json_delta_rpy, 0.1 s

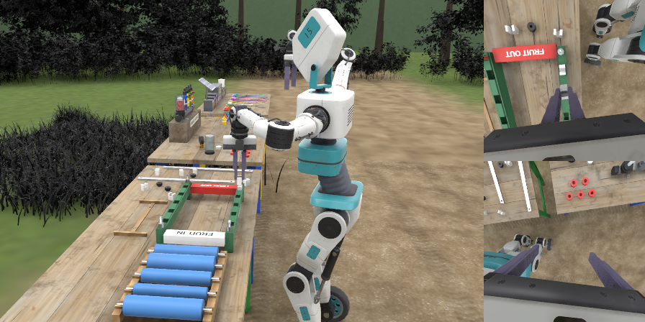R 310 -403 427, 0 0 -100, 0 -100 0, 128. L 308 342 149, 0 -1 -100, -94 -35 0, 17. Base. Camera -284 1879 721, 34 -89 -29, -93 -36 1

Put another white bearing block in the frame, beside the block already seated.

{"left": {"position": {"x": -2.6, "y": 10.0, "z": -9.1}, "rotation": {"roll": 0.0, "pitch": 0.0, "yaw": -1.1}, "grip": 0.00}}
